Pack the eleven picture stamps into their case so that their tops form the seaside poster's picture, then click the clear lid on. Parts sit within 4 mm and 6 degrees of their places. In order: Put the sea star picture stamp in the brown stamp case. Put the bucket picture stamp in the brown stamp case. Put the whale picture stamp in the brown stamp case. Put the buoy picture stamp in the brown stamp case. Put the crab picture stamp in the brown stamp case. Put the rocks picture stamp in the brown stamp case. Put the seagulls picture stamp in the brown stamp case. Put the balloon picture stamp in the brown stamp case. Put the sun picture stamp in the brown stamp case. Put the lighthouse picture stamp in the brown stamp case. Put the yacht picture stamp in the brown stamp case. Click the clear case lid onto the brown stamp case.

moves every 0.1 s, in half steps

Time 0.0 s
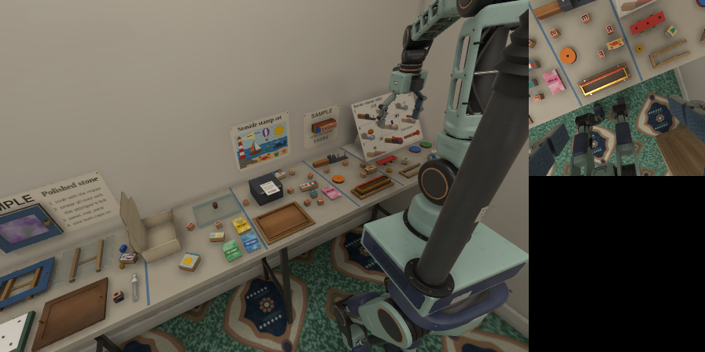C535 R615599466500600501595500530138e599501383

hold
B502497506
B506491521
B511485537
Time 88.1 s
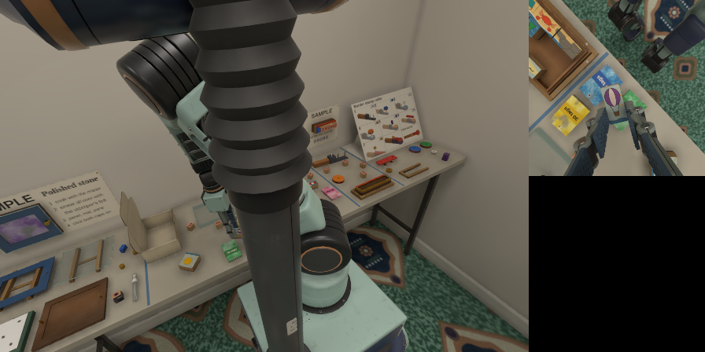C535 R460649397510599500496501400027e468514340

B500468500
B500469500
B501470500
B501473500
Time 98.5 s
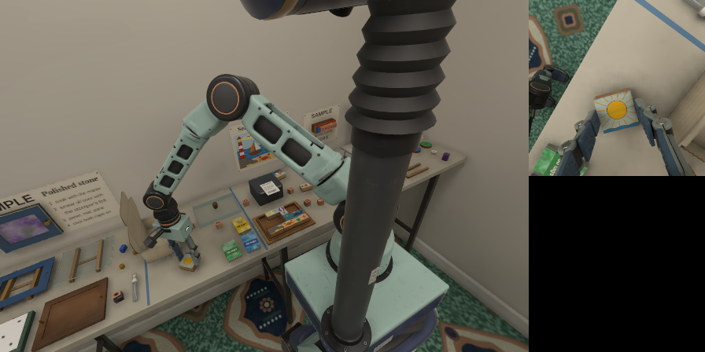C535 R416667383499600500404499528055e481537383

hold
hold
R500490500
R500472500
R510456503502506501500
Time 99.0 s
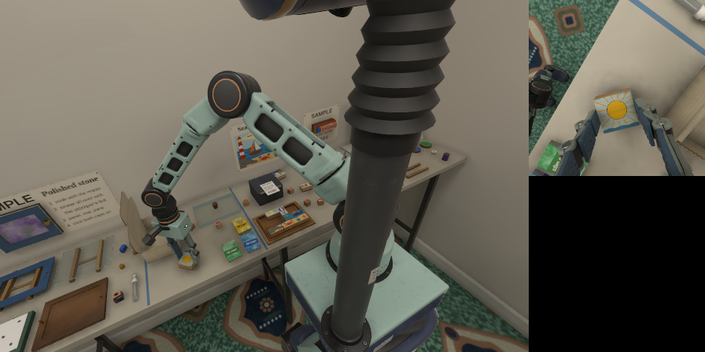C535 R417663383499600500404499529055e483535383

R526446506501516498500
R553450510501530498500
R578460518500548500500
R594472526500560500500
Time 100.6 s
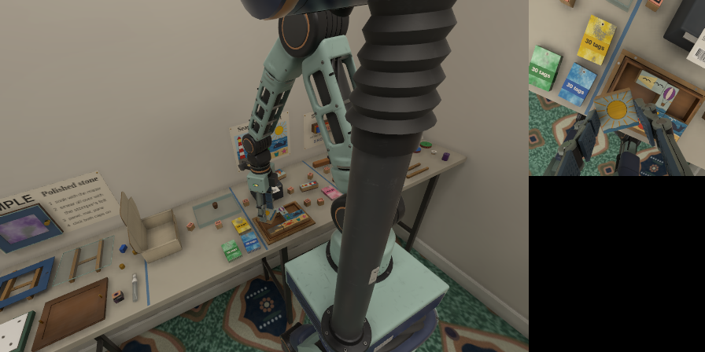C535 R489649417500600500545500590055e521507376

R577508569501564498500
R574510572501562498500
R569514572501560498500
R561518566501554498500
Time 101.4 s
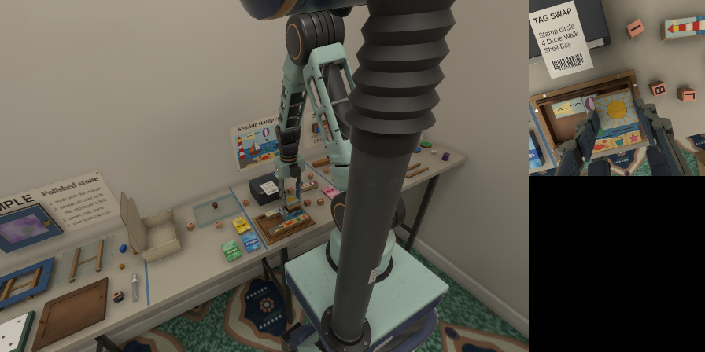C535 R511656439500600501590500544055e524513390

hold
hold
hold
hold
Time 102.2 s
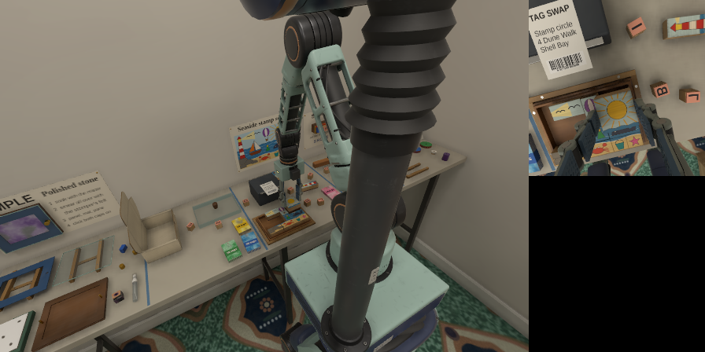C535 R511659439500600501590499544055e523515392

R500510500
R500510500
R500512500
R500512500
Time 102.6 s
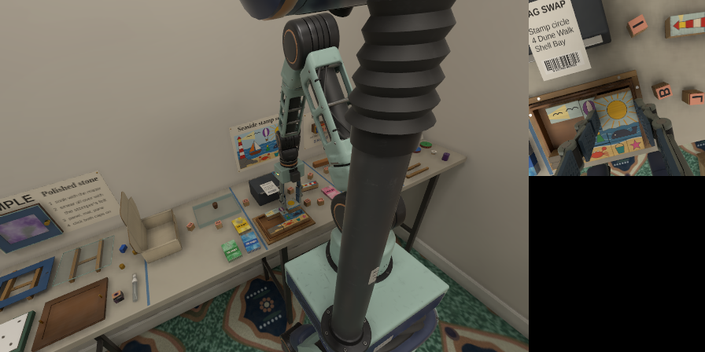C535 R511661439500600501590499544055e523516394

R500510500
R500510500
R500512500
R500510500
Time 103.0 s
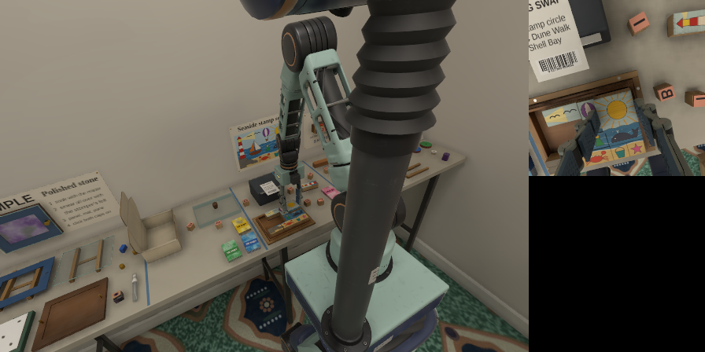C535 R511664439500600501590499544055e522517395

hold
hold
hold
R500500500499500502510
R500500500499500502507
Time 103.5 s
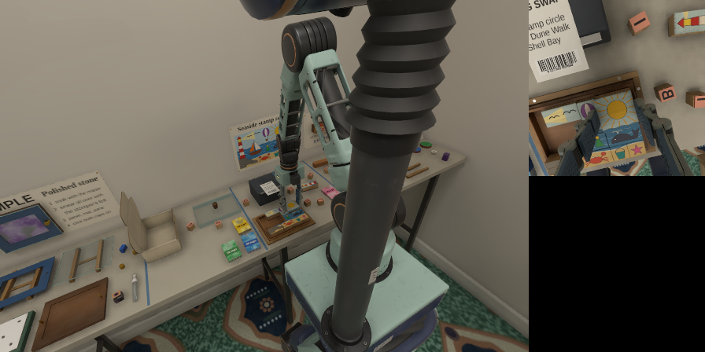C535 R511664439500600501590500544055e523518396

hold
hold
R500492500
R500480500
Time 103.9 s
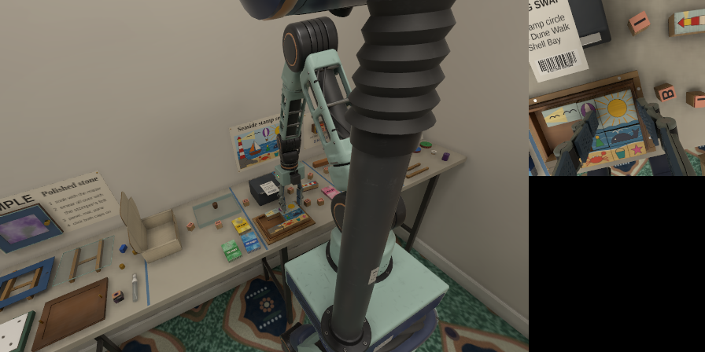C535 R511663439499600501590500544062e523517396

R504468506500494500500
R513458520500478500500
R524458538500460500487e524488492
R534466553498442499500e531500509
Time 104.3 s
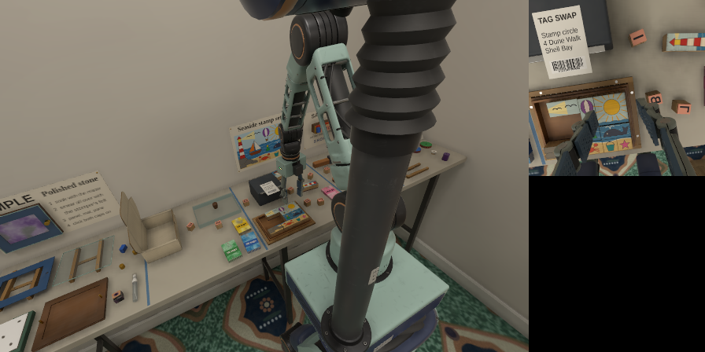C535 R513655443499600501582500557059e527514392

R540478564498430499478
R541488567500426500500
R541496567500426500500
R543502568500426500500
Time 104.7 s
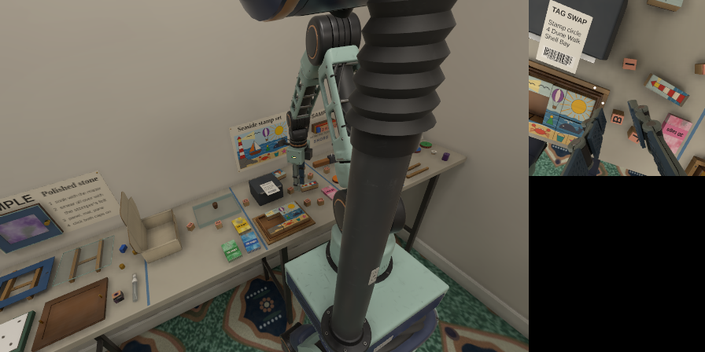C535 R522652457500600500540500591038e536517399

R541508567500426500500
R539516566502426501500
R537524561502432501500
R532532549503446499500
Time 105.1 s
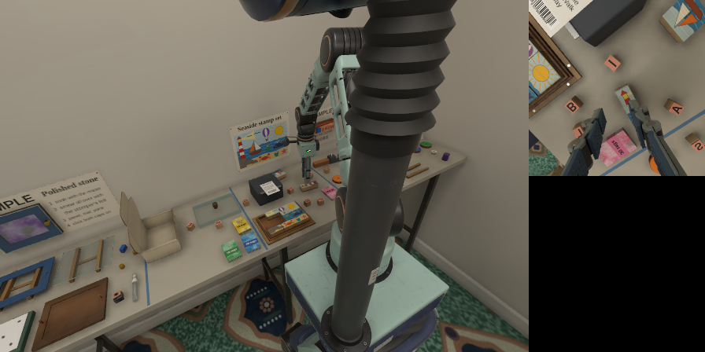C535 R531655471500600499487501599038e545525409

R519532534503462499500
R507526517500480500500
R504516506500494500500
hold
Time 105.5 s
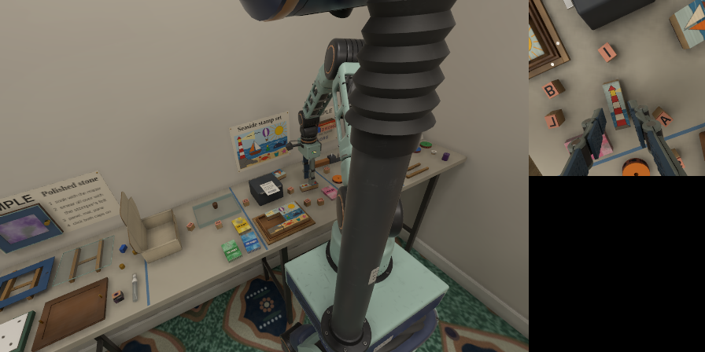C535 R534661476500600499469501595038e548530414

hold
hold
R498514499
R499530497502500501500
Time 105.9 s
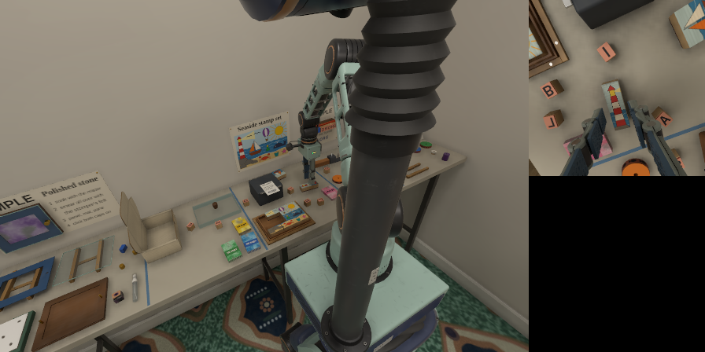C535 R534662476500600500470500595038e548531414

R501534498
R502524501
R499514502
hold
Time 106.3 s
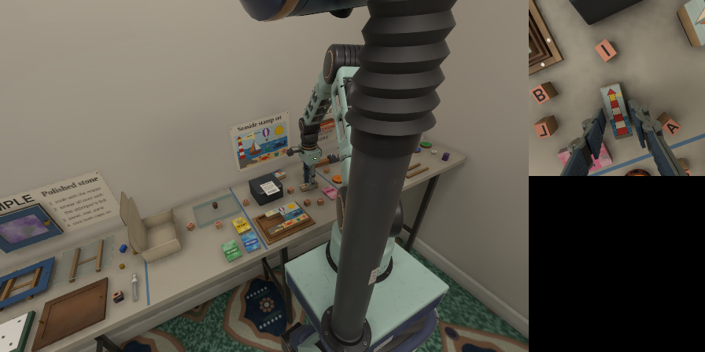C535 R534667476500600500470499595038e548534416

R500498500
hold
hold
hold
R500500500500500500483
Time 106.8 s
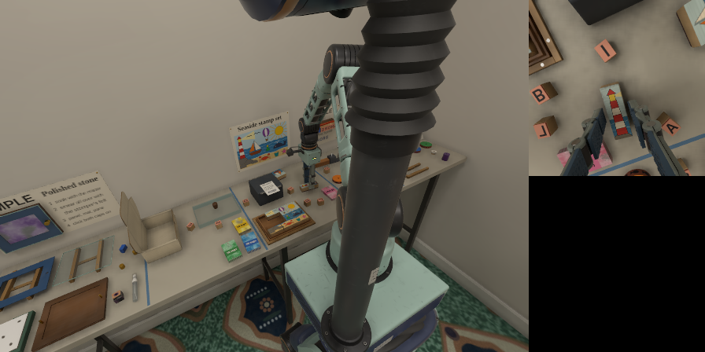C535 R534667476500600501470499595038e548533416

hold
hold
hold
hold
hold
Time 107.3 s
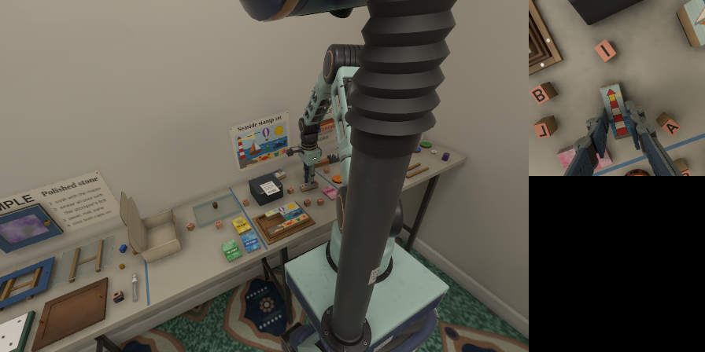C535 R534667476500600501470499595027e548534416

R500490500
R500472500
R501454489500504500500
R502444468500512500500
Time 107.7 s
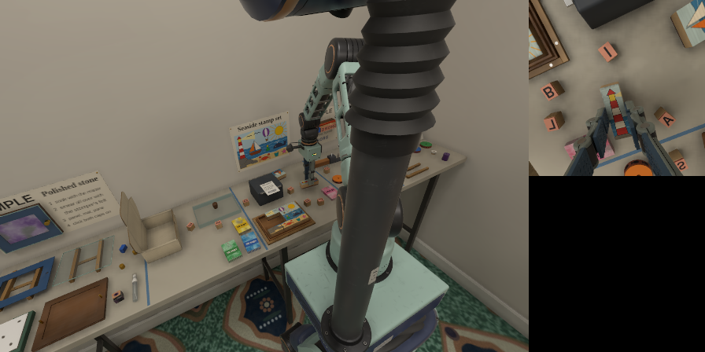C535 R534660474500600501472499596027e548530413

R504446437500524500500
R504458406498536499500
R496470389498546499500
R486478384498552499500
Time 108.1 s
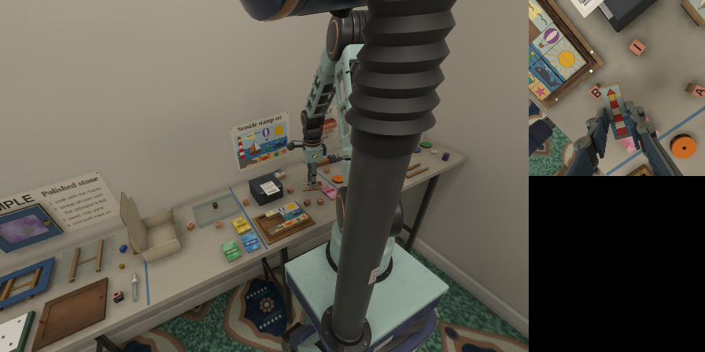C535 R534652454500600502501498600027e546516398

R472484388497556501500
R458488395497560501500
R439492406497562501500
R425496421498560499500
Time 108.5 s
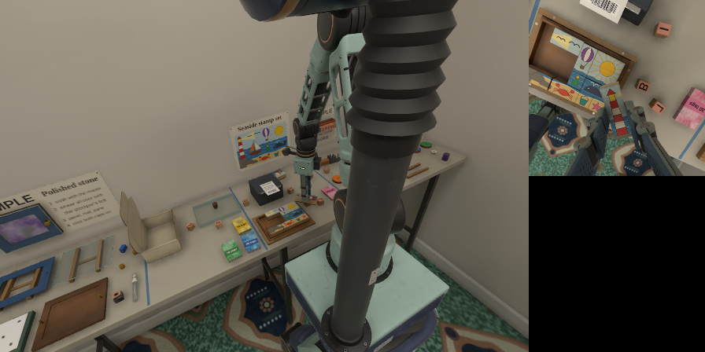C535 R523649432500600501544499590027e538508384

R411502436498560499500
R399504451497558501500
R390510466499556502500
R385516479499554502500
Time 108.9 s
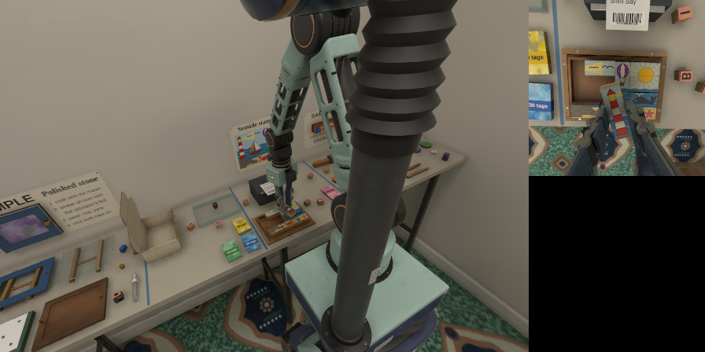C535 R501651422501600501577499564027e526507379

R393522490499546502500
R414526498499536502500
R442524500501524503500
R470520501
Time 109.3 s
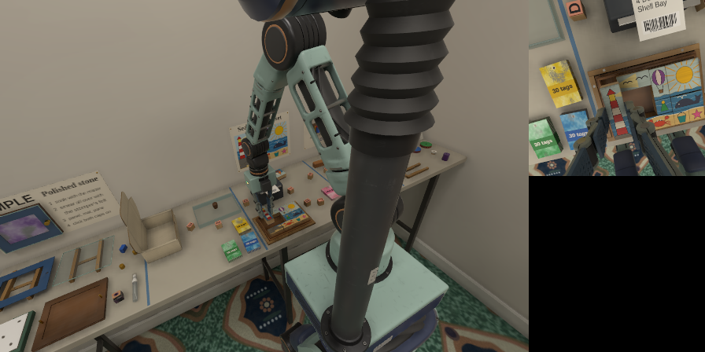C535 R484656422500600500590500544027e514513382

R490514502502504501500
hold
R500500500
hold
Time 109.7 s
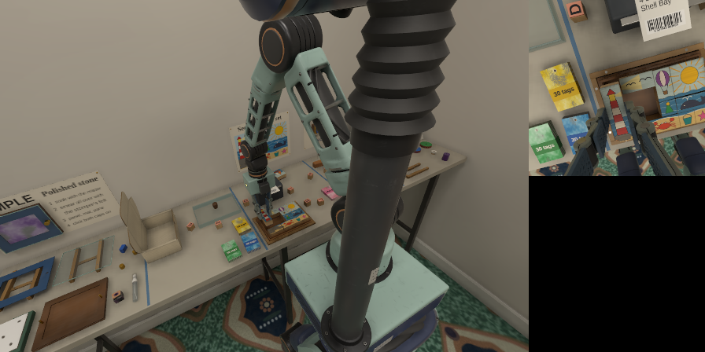C535 R484657422500600501590499543027e512514383

hold
R500502500
R500506500
R500510500
R502512501
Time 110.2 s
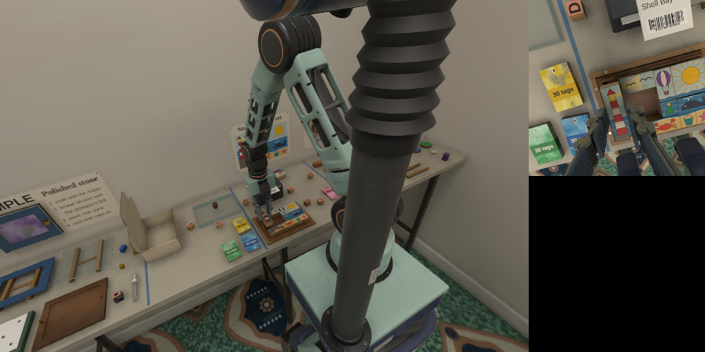C535 R484658422500600501590499543027e511514383

R502512501
R500510500
R500510500
R500512500
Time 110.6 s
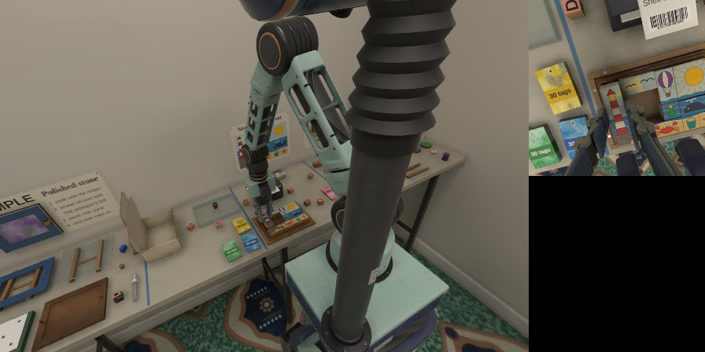C535 R484661422500600501590499543027e510516385

R500512500
R500510500
R500510500
R498512499
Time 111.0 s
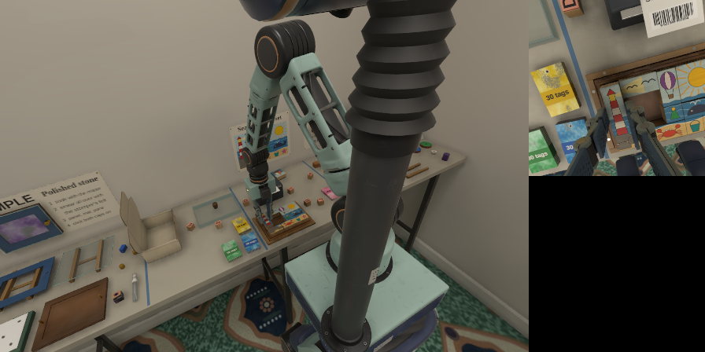C535 R484664422500600501590499543027e509517386

R498512499
R499510497
R501508498
R500504500
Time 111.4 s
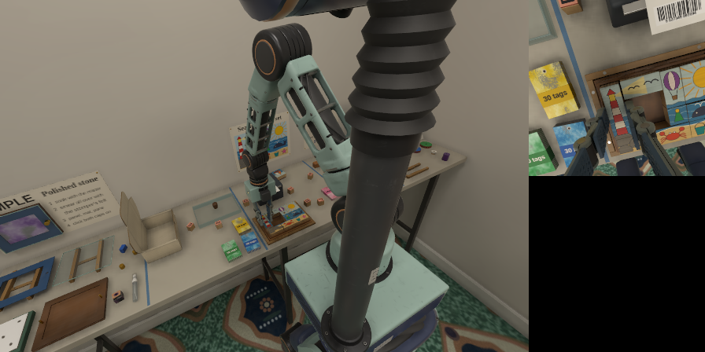C535 R484666422500600501590499543027e508518388

hold
hold
hold
R500500500499500502510
R500500500499500502507
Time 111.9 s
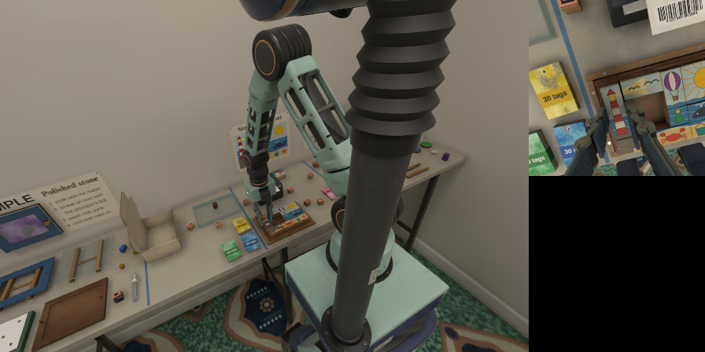C535 R483666422500600501590500543029e508518388

hold
hold
R500492500
R500478500
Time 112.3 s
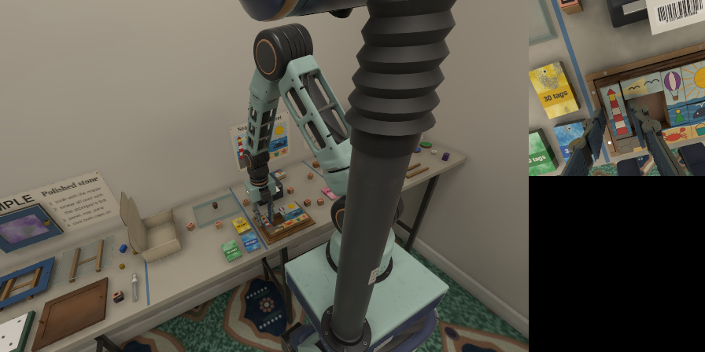C535 R484666422499600500590500543037e509518388

R502456505500502500500
R503434513500506500500
R505422536500518500505
R509418567500534500500
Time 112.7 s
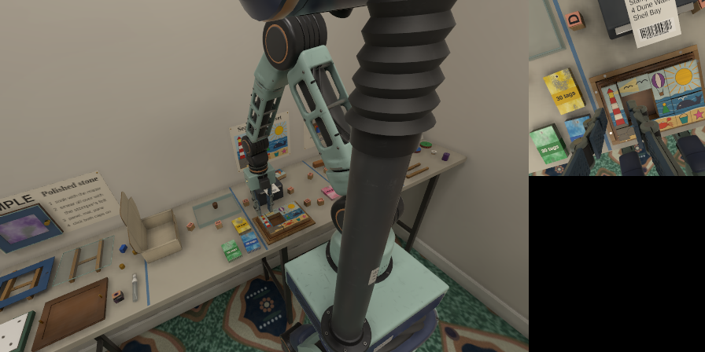C535 R484655424499600501592500540034e515512381

R514432594498548499519
R518452609498556499500
R519472616501560498521
R518486618501560498500
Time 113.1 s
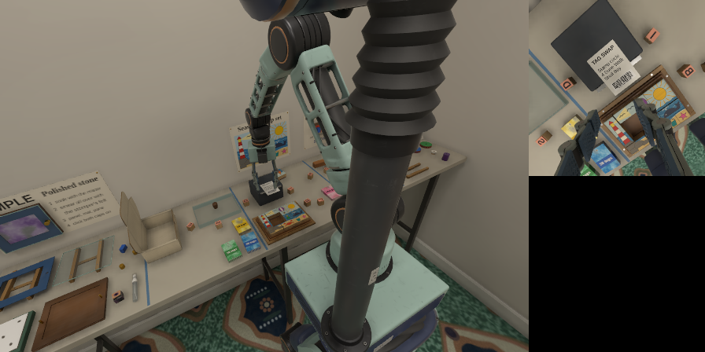C535 R488641448500600500600500498059e515514386

R519496616500560500500
R521506617502560501500
R521516617502560501500
R518526618503560499500
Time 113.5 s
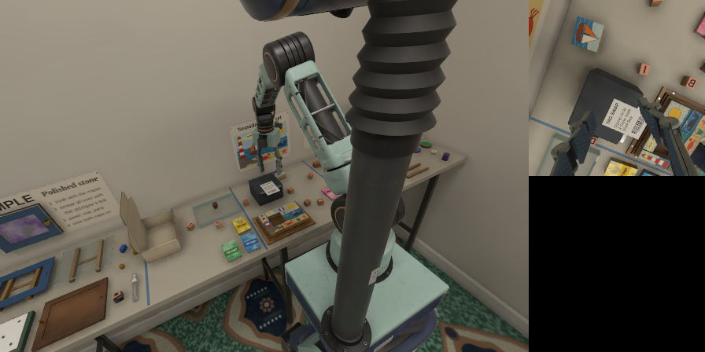C535 R492641473500600500589500454066e511526400

R517538615503558499500
R518548609504556502500
R516558595504548502500
R510566570502536501500
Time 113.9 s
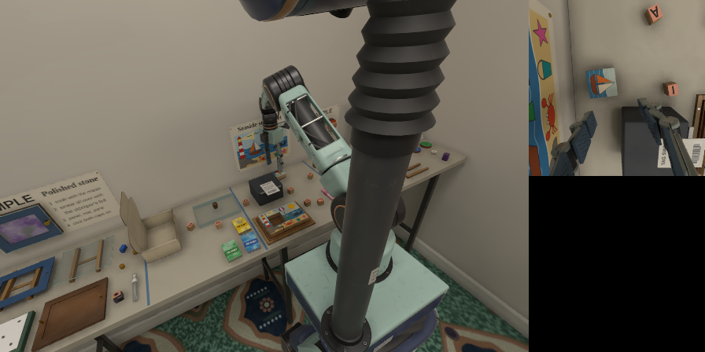C535 R496650494500600500566500425066e510546417

R506558543503522499500
R503540521
R501520507504502502500
hold
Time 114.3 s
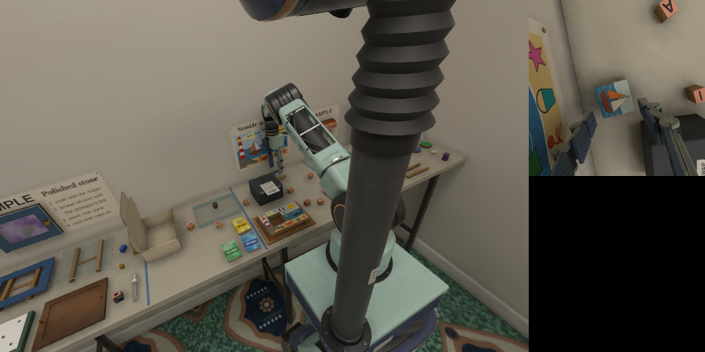C535 R497661502500600500555500416066e510556422

hold
hold
R498514499
R498526499
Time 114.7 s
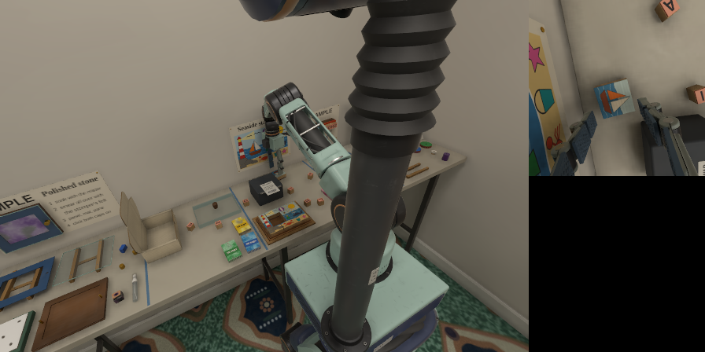C535 R497662502500600501555501416066e510556422

R498530499
R499522502
R499512502
hold
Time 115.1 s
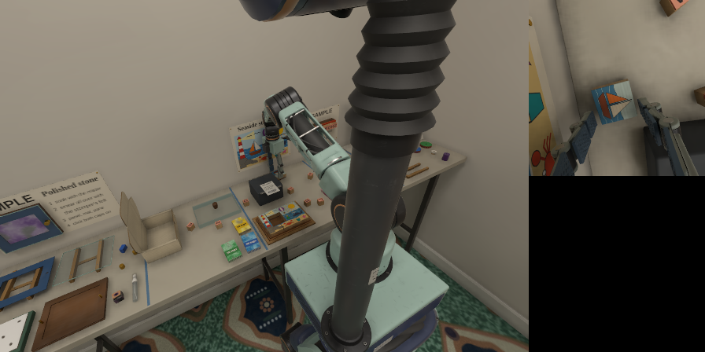C535 R497666502500600501555501416066e510559423

hold
hold
R501500498500500500483
hold
hold
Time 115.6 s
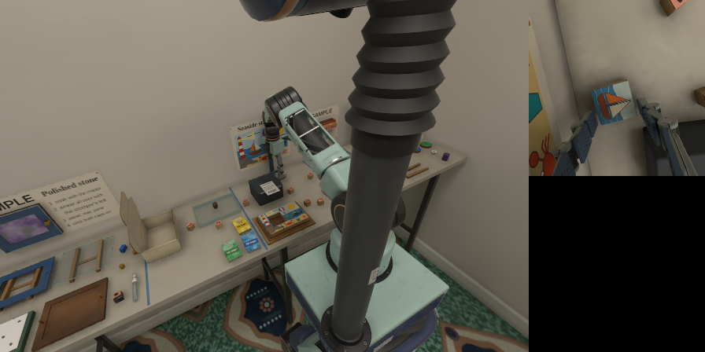C535 R497667502500600501555501416060e510559423

hold
hold
hold
R499488502
R499470502
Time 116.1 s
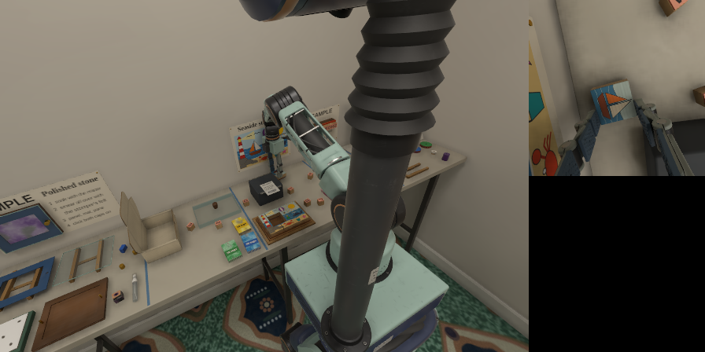C535 R497665502500600501555501416055e510559423

R502446496500496500500
R504424491500490500500
R511412477498474499500
R520412459498454499500e510420458
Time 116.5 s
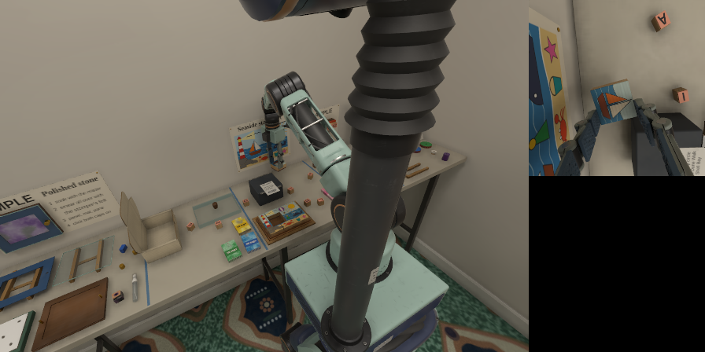C535 R499649498500600501566501425055e511548418

R526424442498438499500e516412450
R527440435498428499500
R524456434498424499500
R522466433498422499500
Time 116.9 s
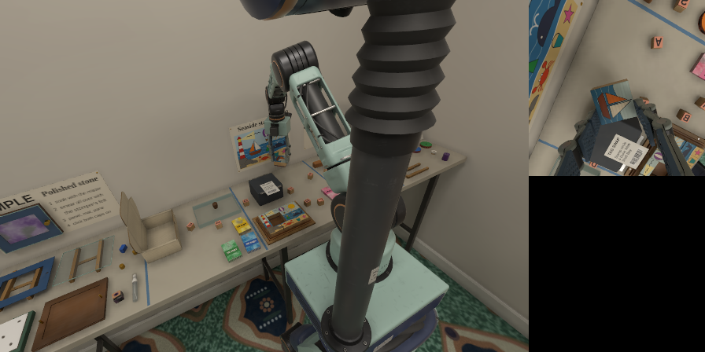C535 R504637484499600501595501470055e516530407

R518474431498424499500
R515480429498422499500
R511484432498424499500
R508488433498424499500
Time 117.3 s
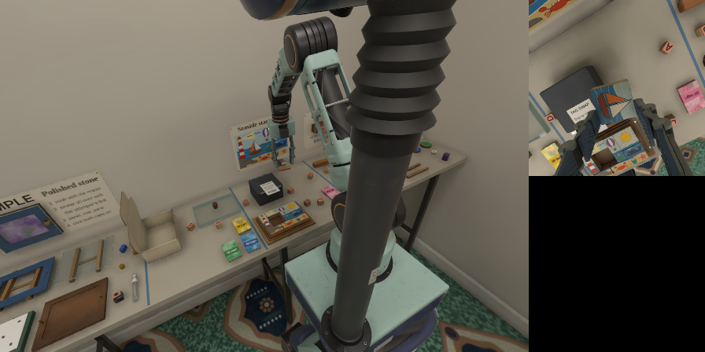C535 R507632470500600501596500527055e523518397

R505492431498422499500
R500496431498422499500
R498502432498422499500
R495506433498424499500
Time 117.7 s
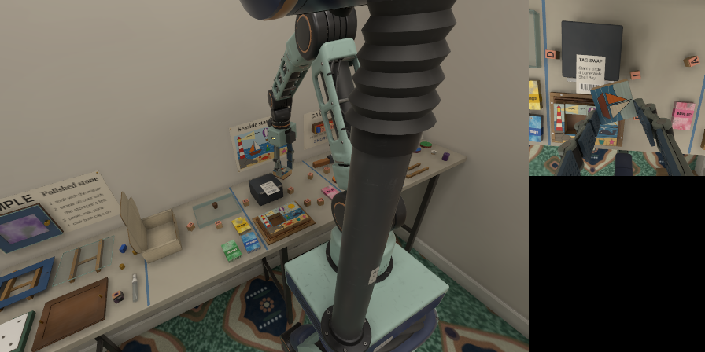C535 R507632456500600501570499571055e529511388

R491510431498422499500
R487516431498424499500
R484522432498424499500
R480528432497424501500
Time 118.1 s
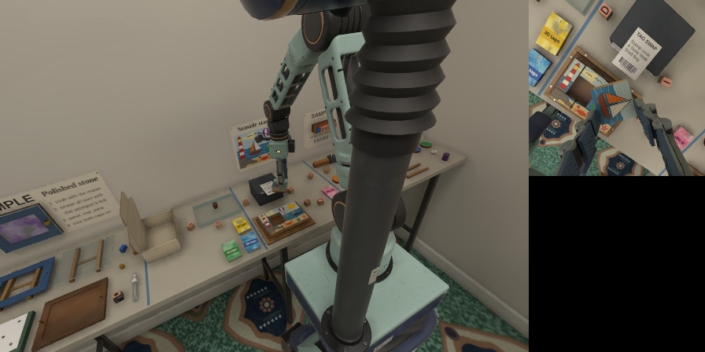C535 R504636440501600501512499599055e531507381

R479540434499426502500
R476554435500428500500
R478564445500438500500
R483570463499456502500
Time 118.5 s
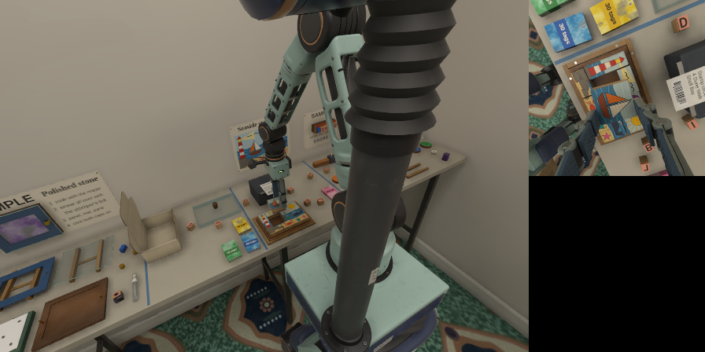C535 R499649427500600501463499593055e530508382

R489562477497474501500
R496540489
R499520497500498500500
hold
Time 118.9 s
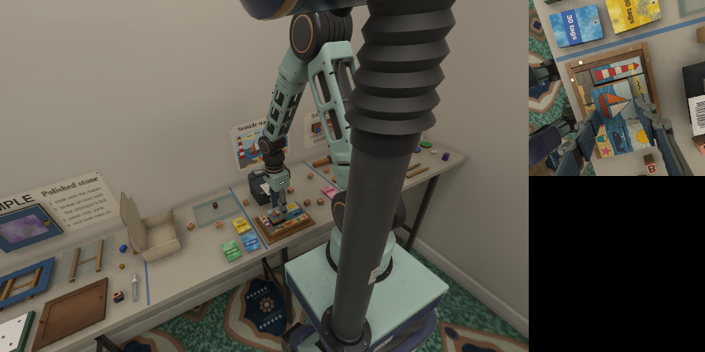C535 R498657425500600500456500590055e527512389

hold
hold
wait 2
R500504500
R499510502
